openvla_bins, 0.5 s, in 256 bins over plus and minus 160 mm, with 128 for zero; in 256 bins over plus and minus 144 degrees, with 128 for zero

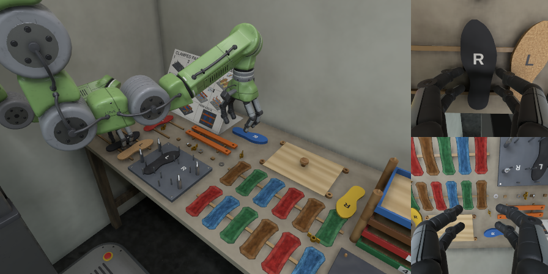R 109 -48 861, 1 81 59, -74 -38 55, 58, tips 18 -37 147, 18 37 147, -18 37 147, -18 -37 147. L -359 18 1159, 1 81 59, 74 39 -55, 56, tips 18 36 146, 18 -36 147, -18 -36 147, -18 36 147. Base. Camera 709, -1 -81 -59

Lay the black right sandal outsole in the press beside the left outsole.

128 128 128 128 128 128 117 128 128 128 128 128 128 128 128 128 128 128 128 128 129 129 128 128 128 61 128 124 128 128 134 127 128 133 127 128 124 127 128 128 128
